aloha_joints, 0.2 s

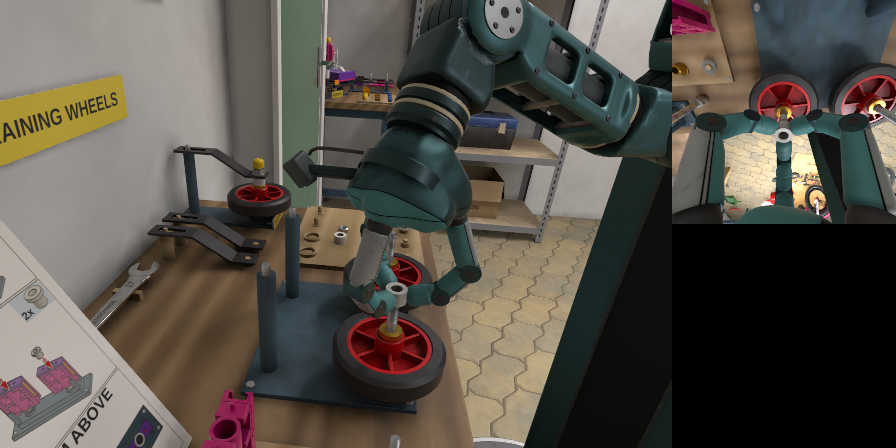R joints 14 -5 119 22 -81 148, 397 -38 93, 0 0 -100, -93 -36 0, 15, tips 0 -17 135, 13 8 136, -14 8 135. Torso joints 815. Base. Camera 615 218 329, -46 -78 -43, -87 49 4
[0.246, -0.083, 2.080, 0.385, -1.411, 2.576, 0.10, 0.000, -0.017, 0.135, 0.013, 0.008, 0.136, -0.014, 0.008, 0.135, 0.815, 0.000, 0.000, 0.000]

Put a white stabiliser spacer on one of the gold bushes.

[0.247, -0.089, 2.059, 0.387, -1.386, 2.566, 0.00, 0.000, -0.014, 0.134, 0.009, 0.003, 0.133, -0.010, 0.003, 0.132, 0.815, 0.000, 0.000, 0.000]
